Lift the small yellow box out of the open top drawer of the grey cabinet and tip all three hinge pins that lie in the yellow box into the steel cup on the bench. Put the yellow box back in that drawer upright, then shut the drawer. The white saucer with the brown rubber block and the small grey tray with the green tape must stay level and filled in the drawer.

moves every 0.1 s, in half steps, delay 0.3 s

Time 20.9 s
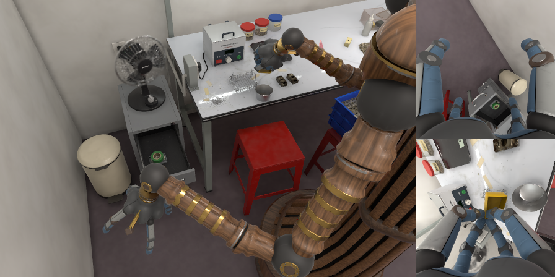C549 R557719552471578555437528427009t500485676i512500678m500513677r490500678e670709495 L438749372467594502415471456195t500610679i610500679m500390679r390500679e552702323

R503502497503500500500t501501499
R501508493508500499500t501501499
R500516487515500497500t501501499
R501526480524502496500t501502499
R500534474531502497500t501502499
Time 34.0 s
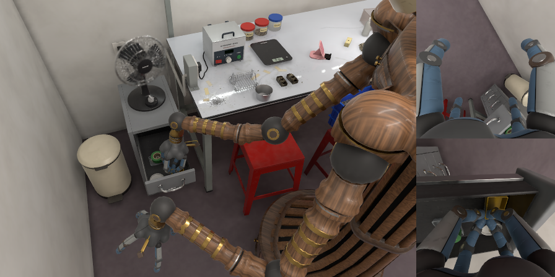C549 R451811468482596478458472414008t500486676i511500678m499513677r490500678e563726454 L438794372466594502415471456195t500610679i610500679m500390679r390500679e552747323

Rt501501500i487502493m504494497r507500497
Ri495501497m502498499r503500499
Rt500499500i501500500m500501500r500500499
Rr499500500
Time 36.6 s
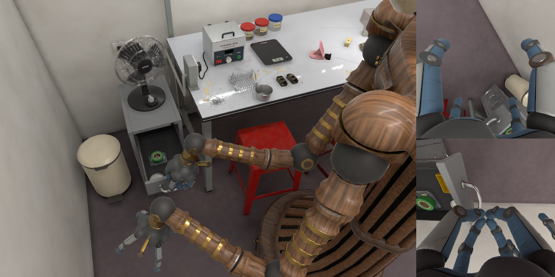C549 R462790428464593501455483412008t500485677i513500676m500513676r488500676e591739429 L438794372467594502415471456195t500610679i610500679m500390679r390500679e552747323

R495574509506502505500i506500503m500505503r494500503
R497558513
R497538510502500504500
R499518507
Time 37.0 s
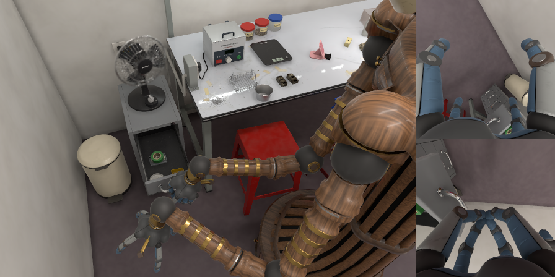C549 R461806425460591507454487412010t500485678i514500677m500514677r487500677e594742430 L438794372467594502415471456195t500610679i610500679m500390679r390500679e552747323

R502506504
hold
R502498501
hold
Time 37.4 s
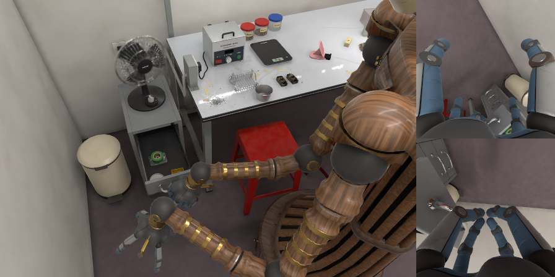C549 R460812426458590508454487412013t500483679i517500678m500517678r484500679e594742432 L438794372466594502415471456195t500610679i610500679m500390679r390500679e552747323

R498496509
R495496519500502500500
R493498525
R493498525
R493496528498500499500
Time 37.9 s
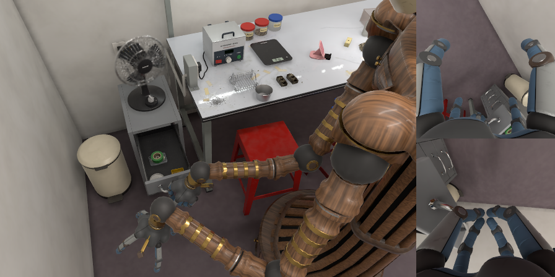C549 R460812428458590508453487412013t500483679i517500678m500517678r484500679e593742432 L438794372467594502415471456195t500610679i610500679m500390679r390500679e552747323

R492498532
R487500541r497498501
R485500550t500499500
R481500564r496498502e473488511
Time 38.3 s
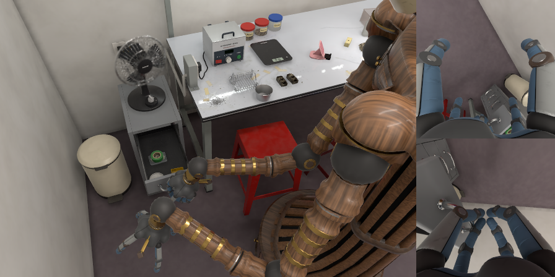C549 R458811433459591508453487413013t500484679i517500678m500517678r485501678e591742434 L438794372466594502415471456195t500610679i610500679m500390679r390500679e552747323

R476500573500500500500
R474500582r495497503
R471500585
R472500588t500499501r495497503
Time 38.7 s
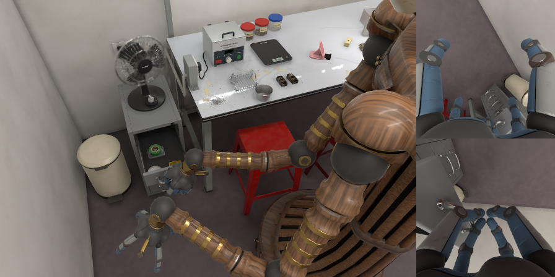C549 R453811446459591508453487413013t500484678i517500678m500517678r485501678e587740437 L438794372466594502415471456195t500610679i610500679m500390679r390500679e552747323

R472500588r495497502
R473500587r494497502
R471500585
R474500582t500501499
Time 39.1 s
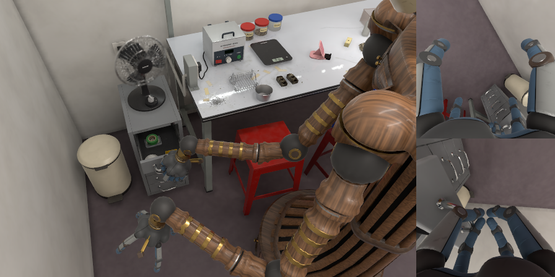C549 R447812464459591508453487412014t500483679i517500678m500517678r484500679e579737443 L438794372466594502415471456195t500610679i610500679m500390679r390500679e552747323

R478498575r494498503e457472530
R482498563e461474525
R484498551r495498502
R486498545
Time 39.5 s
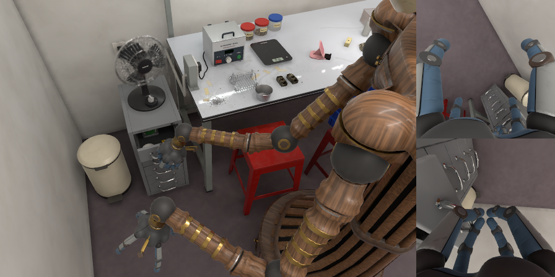C549 R441812481459591508453487413013t500483679i517500678m500517678r483500679e571733450 L438794372466594502415471456195t500610679i610500679m500390679r390500679e552747323

R487498541r496499501
R488498540
R490498538
R488498537r496498501
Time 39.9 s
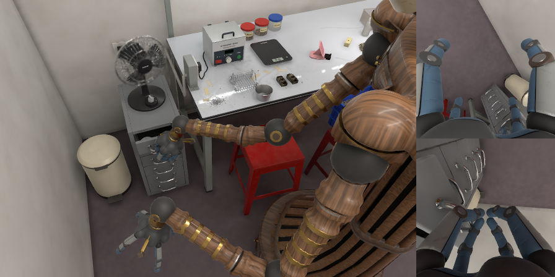C549 R438812491459591508453487413013t500484678i517500678m500517678r482499679e565729456 L438794372466594502415471456195t500610679i610500679m500390679r390500679e552747323

R488498537r497498502
R492498532
R493498525
R496498515
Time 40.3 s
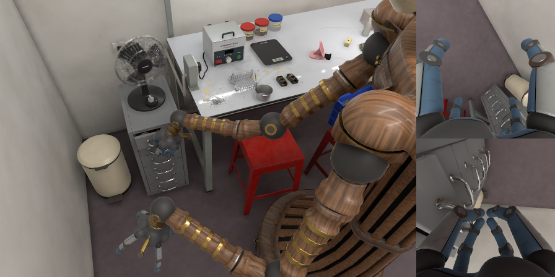C549 R435812499459591508453487413013t500484678i517500678m500517678r483500679e561725461 L438794372466594502415471456195t500610679i610500679m500390679r390500679e552747323

Rr501501499
Rr503501498
hold
R503498500r502501499
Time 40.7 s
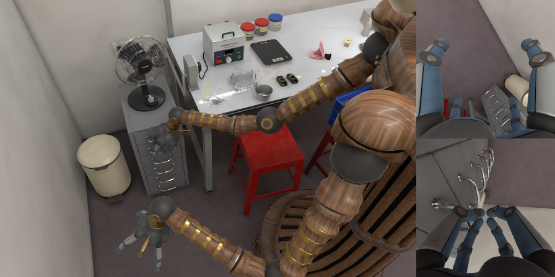C549 R433812503459591508453487413013t500484678i517500678m500517678r480498681e559723464 L438794372467594502415471456195t500610679i610500679m500390679r390500679e552747323

hold
R505498494t500495501i505500501m500505501r495501500
R510496482t500489500i511500500m500511500r490500500
R515492466t500484500i516500500m500516500r484500500
R521486450t500482500i518500500m500518500r482500500
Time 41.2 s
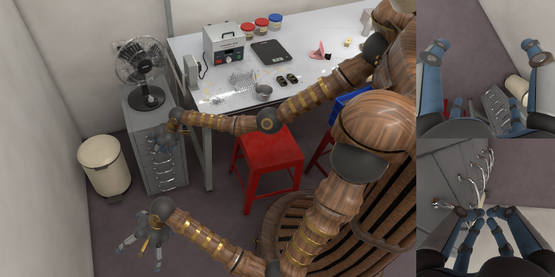C549 R434812502459591508453487413015t500483679i518500678m500517679r483500679e559724464 L438794372467594502415471456195t500610679i610500679m500390679r390500679e552747323

R525476438t500486500i515500500m500515500r485500500
R525460435t500492500
R522446435i504500500e526514449
R522438438
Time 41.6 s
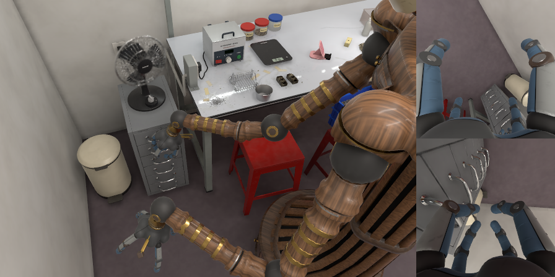C549 R438809492459591508453487413052t500463679i535500678m500535679r465500678e566729456 L438794372467594502415471456195t500610679i610500679m500390679r390500679e552747323

R520438444
R518446456
R515456463
R510468475
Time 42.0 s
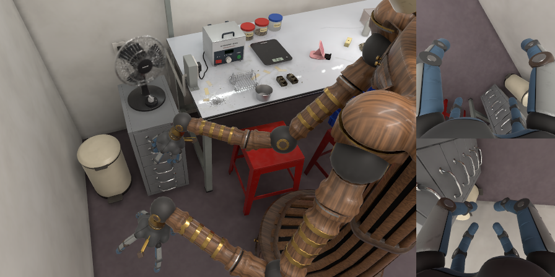C549 R442796478458591509453487413060t500460679i539500678m500540678r460500679e573733446 L438794372467594502415471456195t500610679i610500679m500390679r390500679e552747323

R507480485
R504492493
hold
hold
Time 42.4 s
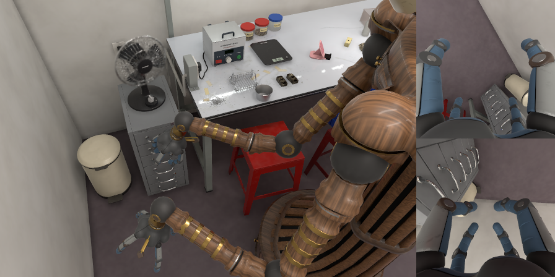C549 R444789472459591508453487413060t500460679i539500678m500540678r460500679e575734443 L438794372467594502415471456195t500610679i610500679m500390679r390500679e552747323

hold
hold
hold
hold
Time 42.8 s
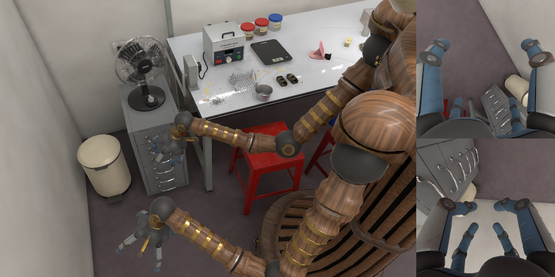C549 R444789472459591508453487413060t500460679i539500678m500540678r460500679e575734442 L438794372467594502415471456195t500610679i610500679m500390679r390500679e552747323

hold
hold
hold
hold
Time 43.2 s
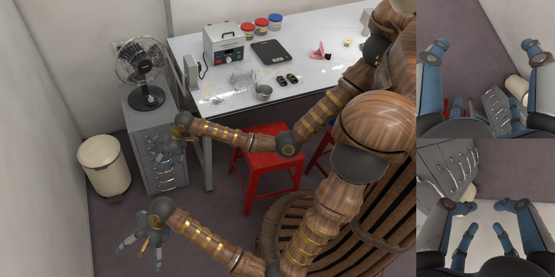C549 R444789472459591508453487413060t500460679i539500678m500540678r460500679e575734442 L438794372467594502415471456195t500610679i610500679m500390679r390500679e552747323

hold
hold
hold
hold
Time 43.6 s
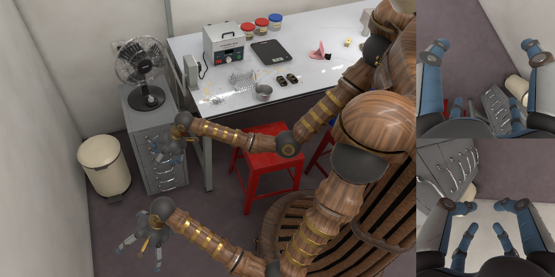C549 R444789472459591508453487413060t500460679i539500678m500540678r460500679e575734442 L438794372467594502415471456195t500610679i610500679m500390679r390500679e552747323

done
